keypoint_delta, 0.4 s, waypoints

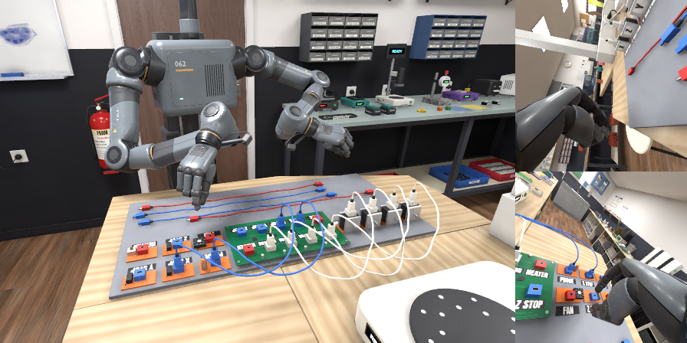R -142 347 605, -11 97 -22, -31 -25 -92, 10, tips 17 28 124, 25 65 124, 6 44 74, -13 40 66. L 296 352 945, 61 70 37, -71 28 64, 0, tips 17 -37 123, 24 -55 125, 6 -44 75, -13 -40 67. Base. Camera 444, 0 41 91, 100 1 0

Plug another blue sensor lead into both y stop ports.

R551512543418478485441472475t499500500i501500500m500500500r500500499 L500500500500500500500500500t500500501i500500500m500500500r500500500 B500500500
